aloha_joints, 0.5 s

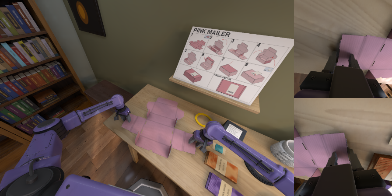R joints 42 59 117 109 -85 -88 78, 448 -227 22, 2 18 -98, -14 -97 -18, 40. L joints 54 53 110 88 -74 -91 49, 518 269 22, -3 -17 -98, -15 -97 18, 40. Torso joints 749. Base. Camera 129 18 706, 68 16 -71, 22 -98 0
[0.949, 0.924, 1.914, 1.532, -1.291, -1.583, 0.858, 0.43, 0.730, 1.034, 2.037, 1.899, -1.477, -1.536, 1.369, 0.43, 0.749, 0.000, 0.000, 0.000]

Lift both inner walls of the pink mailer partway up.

[0.939, 0.926, 1.916, 1.529, -1.290, -1.560, 0.838, 0.43, 0.723, 1.036, 2.037, 1.894, -1.479, -1.514, 1.352, 0.43, 0.749, 0.000, 0.000, 0.000]
